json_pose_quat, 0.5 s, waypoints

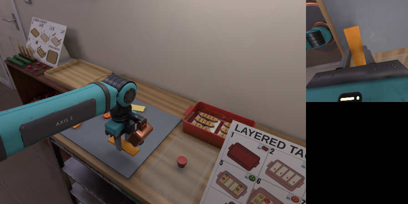R 422 110 81, 0 0 -100, 94 35 0, 36. Camera 208 -360 620, 48 67 -57, 82 -56 3
{"arm": {"position": [0.422, 0.110, 0.081], "rotation": [0.001, 0.569, 0.822, 0.001], "gripper": 0.036}}

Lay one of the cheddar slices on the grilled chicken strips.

{"arm": {"position": [0.593, 0.045, 0.115], "rotation": [0.000, 0.285, 0.958, -0.001], "gripper": 0.034}}
